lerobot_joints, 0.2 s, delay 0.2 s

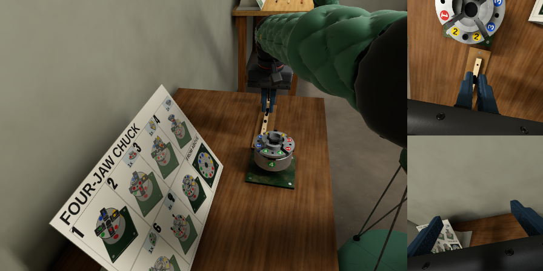R joints 57 76 2 131 -102 82 58, 551 -456 1308, 94 16 -29, 4 -93 -37, 110. L joints 122 15 -105 112 117 -74 -15, 573 -149 968, 0 -1 -100, 97 -26 0, 9. Torso joints 479. Camera 712 542 1416, 6 -79 -61, -100 -2 -8
{"right_j1.pos": 56.8, "right_j2.pos": 76.2, "right_j3.pos": 2.2, "right_j4.pos": 130.6, "right_j5.pos": -102.2, "right_j6.pos": 82.3, "right_j7.pos": 57.6, "right_grip.pos": 100, "left_j1.pos": 121.5, "left_j2.pos": 14.5, "left_j3.pos": -104.6, "left_j4.pos": 111.9, "left_j5.pos": 116.7, "left_j6.pos": -73.6, "left_j7.pos": -15.5, "left_grip.pos": 8, "t1.pos": 479.2}

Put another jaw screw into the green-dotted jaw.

{"right_j1.pos": 56.0, "right_j2.pos": 76.2, "right_j3.pos": 2.9, "right_j4.pos": 130.7, "right_j5.pos": -102.2, "right_j6.pos": 82.2, "right_j7.pos": 57.6, "right_grip.pos": 100, "left_j1.pos": 122.7, "left_j2.pos": 24.4, "left_j3.pos": -106.1, "left_j4.pos": 117.7, "left_j5.pos": 116.0, "left_j6.pos": -75.4, "left_j7.pos": -19.4, "left_grip.pos": 0, "t1.pos": 480.1}
